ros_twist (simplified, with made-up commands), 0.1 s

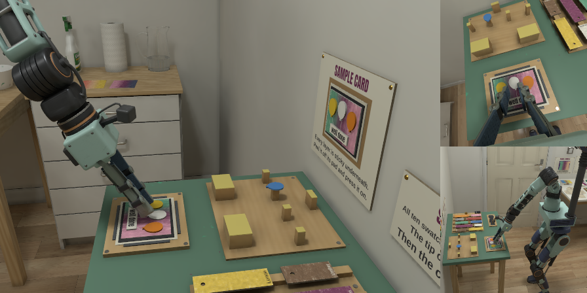R 499 150 42, 48 2 -88, 3 -100 0, 24. Camera 564 -470 428, 12 90 -41, 99 -13 1

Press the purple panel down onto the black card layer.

twist: {linear: {x: 0.001, y: 0.002, z: -0.012}, angular: {x: 0.02, y: 0.03, z: 0.02}}
gripper: {position: 0.024}
